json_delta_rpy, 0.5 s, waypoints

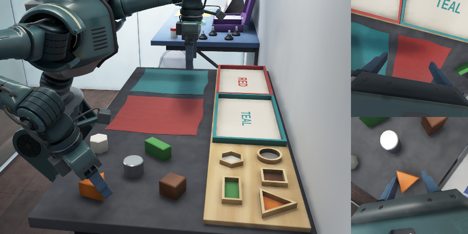R 267 -547 34, 29 29 -91, 71 -71 0, 62. L 413 -56 155, 0 0 -100, 0 -100 0, 110. Base. Camera 517 -1148 482, -13 89 -43, 99 14 -1

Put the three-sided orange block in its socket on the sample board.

{"right": {"position": {"x": -0.3, "y": 0.0, "z": -0.2}, "rotation": {"roll": -0.5, "pitch": 0.4, "yaw": -0.3}, "grip": 0.36}, "base": {"forward": -0.1, "left": 0.1, "turn_left": 0.0}}
